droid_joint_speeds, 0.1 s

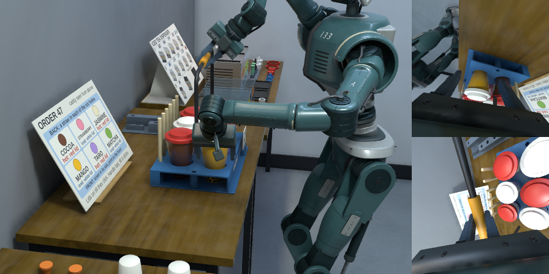R joints 140 -6 -119 94 -84 69 15, 490 50 345, 68 -15 -71, -70 15 -70, 21. L joints 69 62 -72 82 -65 85 -83, 471 301 146, -11 -56 -82, 98 -18 -1, 83. Torso joints 452. Base. Camera 608 1695 769, -7 -92 -38, -100 7 1

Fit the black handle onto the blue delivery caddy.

[-0.29, -0.28, -0.23, 0.08, -0.28, -0.13, 0.54, 1.00, 0.00, 0.00, 0.00, 0.00, 0.00, 0.00, -0.01, 0.25, 0.000, 0.000, 0.000, 0.00]
